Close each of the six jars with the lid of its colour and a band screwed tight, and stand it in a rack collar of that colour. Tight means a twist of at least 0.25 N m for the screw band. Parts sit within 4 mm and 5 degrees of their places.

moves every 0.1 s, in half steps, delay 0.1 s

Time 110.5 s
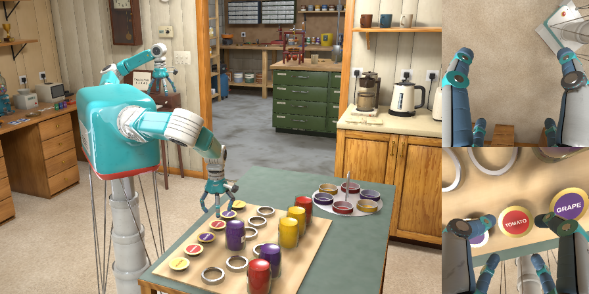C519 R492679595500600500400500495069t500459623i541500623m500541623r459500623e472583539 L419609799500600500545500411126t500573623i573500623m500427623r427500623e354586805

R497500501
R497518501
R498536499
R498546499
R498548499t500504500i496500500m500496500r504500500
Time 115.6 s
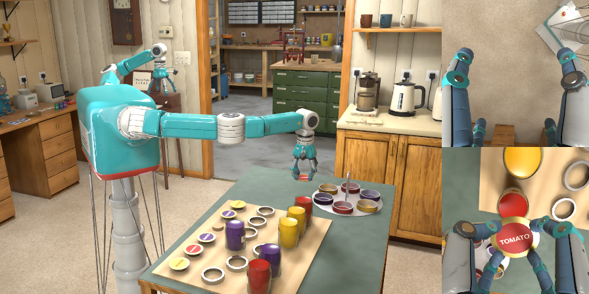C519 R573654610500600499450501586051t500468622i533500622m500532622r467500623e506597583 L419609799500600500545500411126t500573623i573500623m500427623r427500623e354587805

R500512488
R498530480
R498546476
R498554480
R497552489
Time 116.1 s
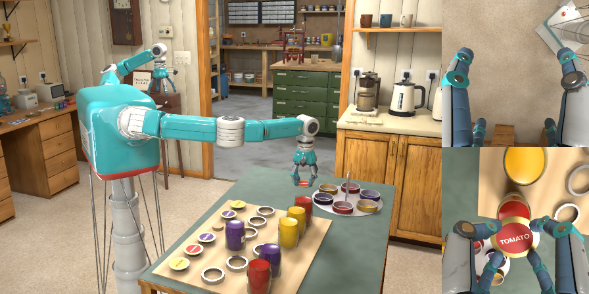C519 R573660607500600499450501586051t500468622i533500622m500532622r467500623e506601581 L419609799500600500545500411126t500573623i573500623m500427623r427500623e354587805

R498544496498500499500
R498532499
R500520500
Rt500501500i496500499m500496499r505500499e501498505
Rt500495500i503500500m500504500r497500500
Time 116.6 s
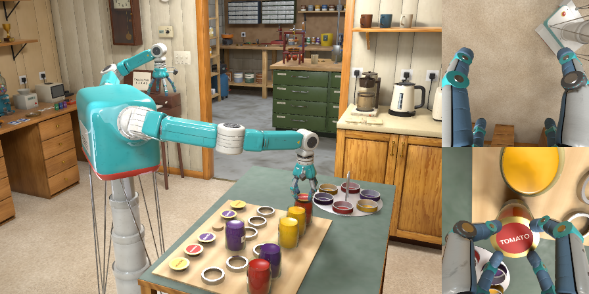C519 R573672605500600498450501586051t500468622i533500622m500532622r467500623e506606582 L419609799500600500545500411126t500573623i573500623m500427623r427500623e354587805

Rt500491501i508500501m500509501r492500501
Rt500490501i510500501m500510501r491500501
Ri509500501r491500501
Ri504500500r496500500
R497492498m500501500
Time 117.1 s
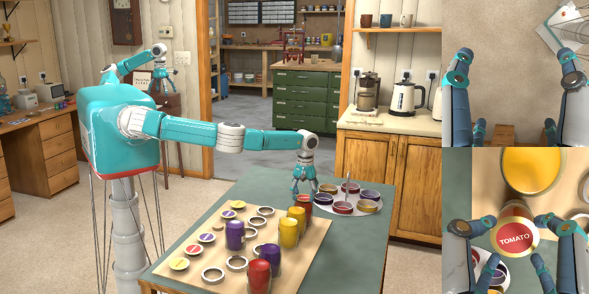C519 R573672605500600498450501586068t500459623i541500623m500541623r459500624e506605582 L419609799500600500545500411126t500573623i573500623m500427623r427500623e354586805

R492474498
R487454495
R468444488502500501500
R445444480t500501500i498500500m500498500r502500500
R423456470i499500500m500499500r501500500
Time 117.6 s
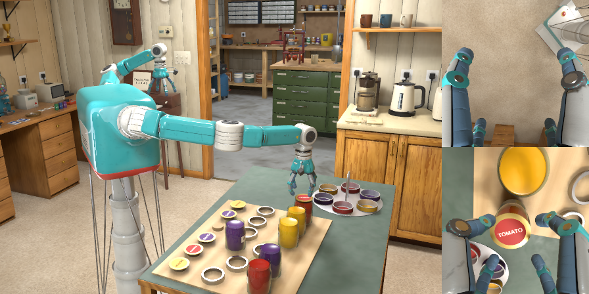C519 R568663604499600499450501586070t500458623i542500623m500542623r458500623e502599571 L419609799500600500545500411126t500573623i573500623m500427623r427500623e354586805

R407470465
R399482463
R396492464e437454425
R395500463
R395504463
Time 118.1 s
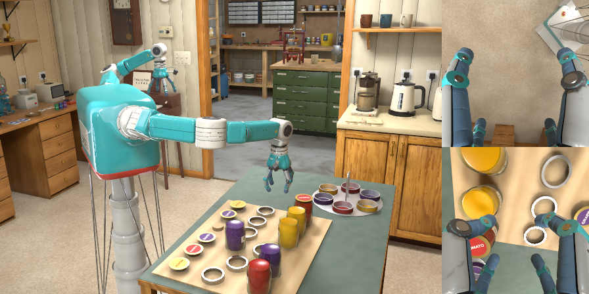C519 R545658595500600499450501586068t500459623i541500623m500541623r459500623e489591552 L419609799500600500545500411126t500573623i573500623m500427623r427500623e354587805

R396508464500500500500
R396512464
R397512462
R397512462
R397514462
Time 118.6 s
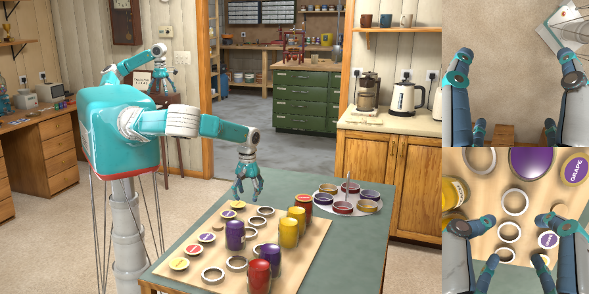C519 R517661585500600499450501587068t500459623i541500623m500541623r459500623e470578539 L419609799500600500545500411126t500573623i573500623m500427623r427500623e354587805

R397514462
R399512463
R404510466
R425508473
R450504483
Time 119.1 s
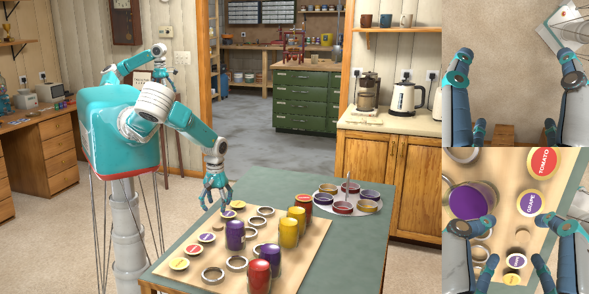C519 R489665575500600499450500587068t500459623i541500623m500541623r459500623e452563537 L419609799500600500545500411126t500573623i573500623m500427623r427500623e354587805

R475500491
R491498495499500502500
hold
hold
hold
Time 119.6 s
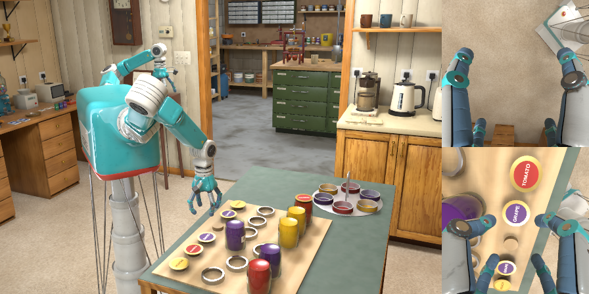C519 R482666573499600499450500587068t500459623i541500623m500541623r459500623e448559538 L419609799500600500545500411126t500573623i573500623m500427623r427500623e354587805

hold
R502498501
hold
hold
hold
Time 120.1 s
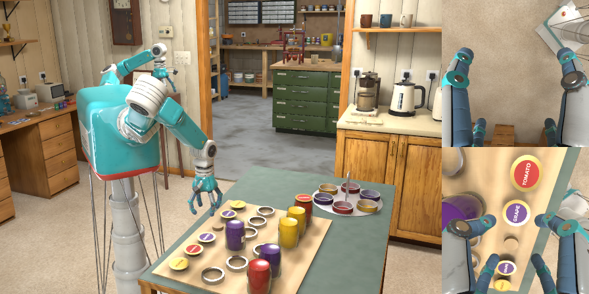C519 R483666573499600499450500587068t500459623i541500623m500541623r459500623e448560538 L419609799500600500545500411126t500573623i573500623m500427623r427500623e354587805

R496514500
R493534500
R496554500
R498568499
R500570500
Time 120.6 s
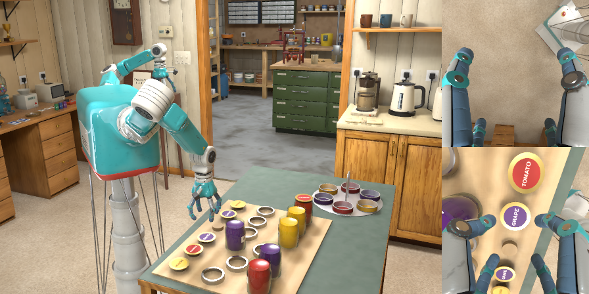C519 R482673573499600499450500587068t500459623i541500623m500541623r459500623e454564537 L419609799500600500545500411126t500573623i573500623m500427623r427500623e354587805

R498562499
R498550499
R498540499t500504500i496500500m500496500r504500500
R500528500t500505500i495500500m500495500r505500500
R500520500t500505500i495500500m500495500r505500500
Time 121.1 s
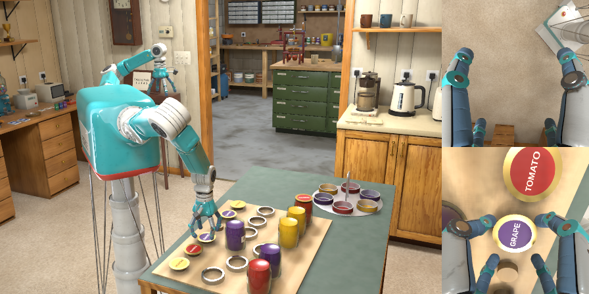C519 R482689573499600499450500587068t500460623i541500623m500540623r459500623e464577536 L419609799500600500545500411126t500573623i573500623m500427623r427500623e354587805

R500510500t500505500i495500500m500495500r506500500
Rt500501500i498500500m500499500r501500500
R498502499t500504499i494500499m500494499r506500499
Rt500507498i490500498m500490498r510500498
hold
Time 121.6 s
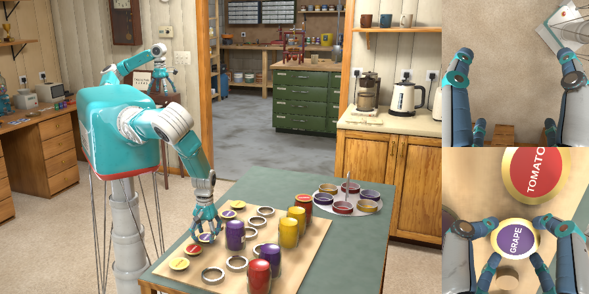C519 R482692573499600499450500586061t500463623i537500623m500538623r462500624e465579536 L419609799500600500545500411126t500573623i573500623m500427623r427500623e354587805

Ri491500498
hold
hold
R500500500
R500498500
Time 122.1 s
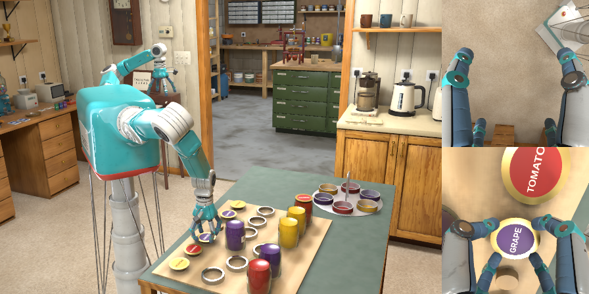C519 R482692573499600499450500586058t500464623i536500623m500536623r464500623e465579536 L419609799500600500545500411126t500573623i573500623m500427623r427500623e354587805

hold
R499502497t500504500i492500499m500492499r508500499
Rt500505499i491500498m500492498r509500498
hold
R499498497
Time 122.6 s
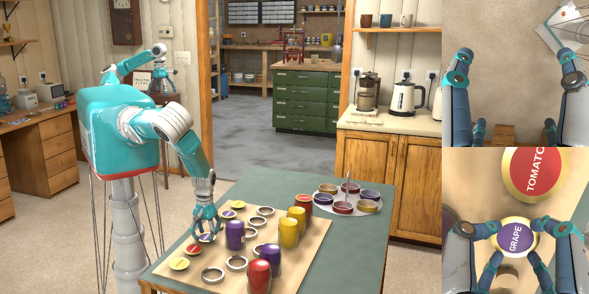C519 R482692573500600499450500586051t500468622i533500622m500533622r467500623e465579536 L419609799500600500545500411126t500573623i573500623m500427623r427500623e354587805

R499482497
R499458497
R498432499
R498414499500498500500
R500408500500482500500e442434504
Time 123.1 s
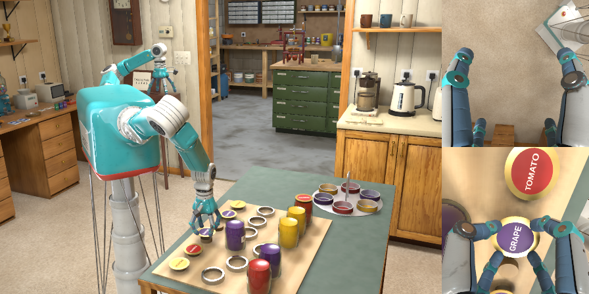C519 R482684573499600499450500587051t500468622i533500622m500533622r467500623e461572536 L419609799500600500545500411126t500573623i573500623m500427623r427500623e354587805

R504408498500464500500e437442505
R512418495500446500500
R521434491500434500500
R540452486500430500500
R558466480500428500500
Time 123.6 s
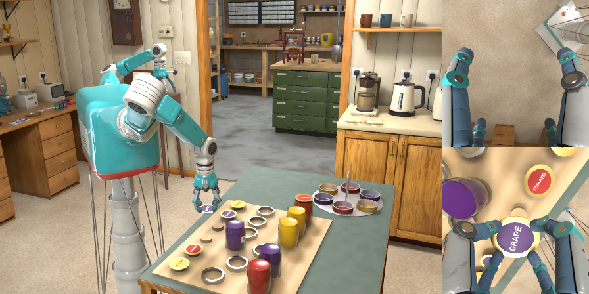C519 R486661572500600499418500557051t500468622i533500622m500532622r467500623e446558538 L419609799500600500545500411126t500573623i573500623m500427623r427500623e354587805

R568472477500428500500
R569472475500430500500
R555478481500440500500
R536484486500454500500
R518490492500474500500
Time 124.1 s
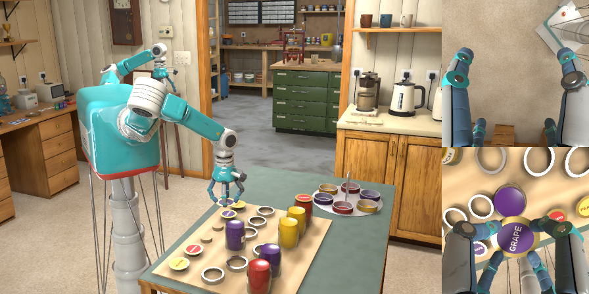C519 R501655566499600499400500504050t500468622i533500622m500532622r467500623e449561537 L419609799500600500545500411126t500573623i573500623m500427623r427500623e354587805

hold
hold
hold
hold
R506514494
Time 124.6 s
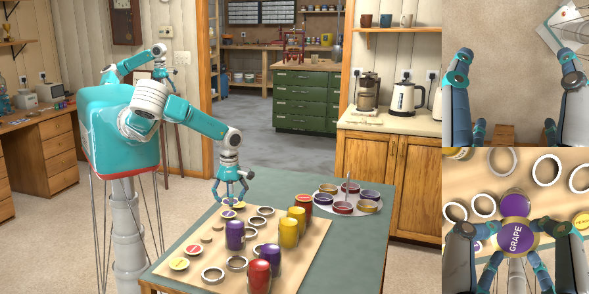C519 R504654566499600499400499493050t500468622i533500622m500532622r467500623e450562537 L419609799500600500545500411126t500573623i573500623m500427623r427500623e354587805

R511532488
R515548486
R514554487
R507552492498500499500
R501542498
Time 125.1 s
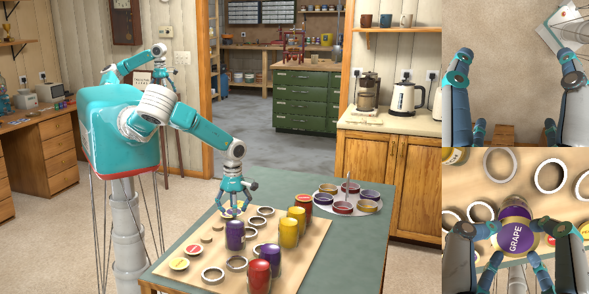C519 R507666563499600499400499493050t500468622i533500622m500532622r467500623e457568537 L419609799500600500545500411126t500573623i573500623m500427623r427500623e354587805

R500530500
R500520500i492500498r508500498
Rt500501500i496500499m500496500r504500499
Rt500495501i503500501m500504501r497500501
R498500499t500491501i508500501m500509501r492500501
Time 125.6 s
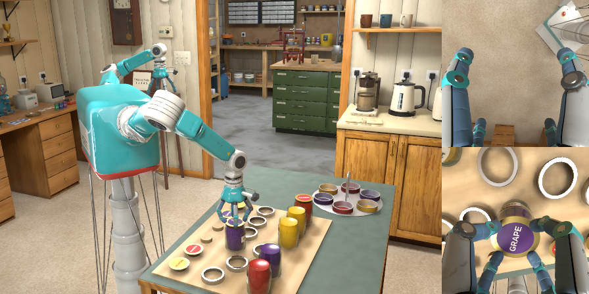C519 R507672563500600499400500493050t500468622i533500622m500532622r467500622e460570537 L419609799500600500545500411126t500573623i573500623m500427623r427500623e354587805

Rt500489501i509500501m500510501r490500501
Rt500490501i510500501m500511501r489500501
Rt500496500i506500500m500505500r494500500
R498492499i502500500m500501500r498500500
R497474498t500501500r501500500
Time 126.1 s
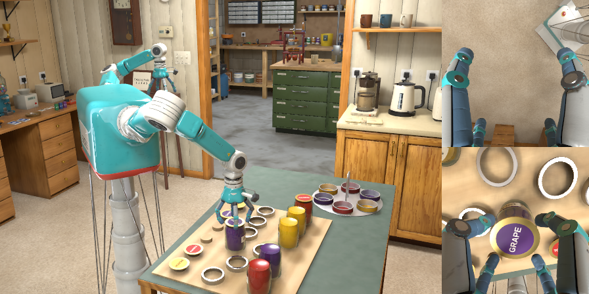C519 R507672563500600499400500493072t500457623i543500624m500543623r458500623e460570537 L419609799500600500545500411126t500573623i573500623m500427623r427500623e354587805

R491454495502502501500i499500500
R478446485502512501500
R466450476500526500500t500501500m500499500
R444470461500540500500i499500500
R429496448500550500500e443462507
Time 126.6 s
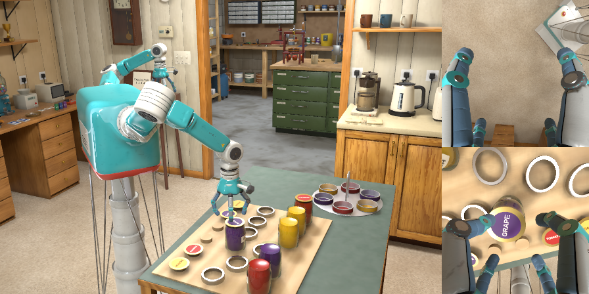C519 R503662560499600499400499503071t500458623i543500624m500542623r458500623e452563537 L419609799500600500545500411126t500573623i573500623m500427623r427500623e354587805

R420520443500552500500
R417536443500552500500
R416542445500552500500
R417544448500554500500
R418544451500552500500
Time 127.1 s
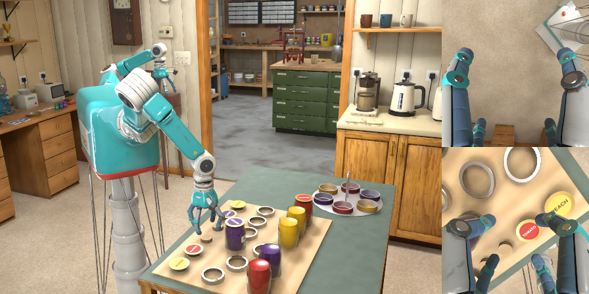C519 R481668545500600499413500549070t500458623i542500624m500541623r458500623e441555539 L419609799500600500545500410126t500573623i573500623m500427623r427500623e354587805

R421542453500550500500
R439532462500544500500
R458520473500534500500
R477508487499518502500
R493500496499506502500
